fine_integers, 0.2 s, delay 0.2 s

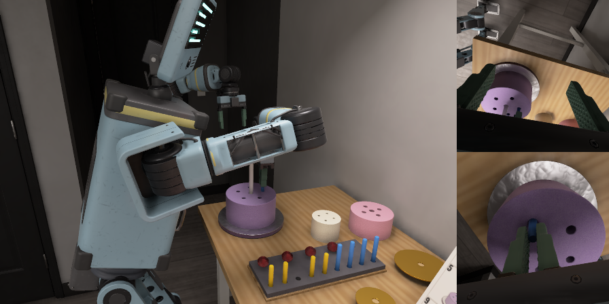R 411 8 1006, 0 0 -100, -24 -97 0, 11. L 406 284 1155, 0 -15 -99, 100 0 0, 90. Base. Camera -67 -913 1478, 33 88 -33, 93 -36 -1
41097,787,100558,31193,-3721,32,1084,40593,28400,115501,21401,21397,-1653,9000,0,0,0

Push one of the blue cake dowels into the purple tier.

41077,796,98409,31178,-3857,31,2586,40565,28375,115513,21401,21394,-1651,9000,2,-10,-1
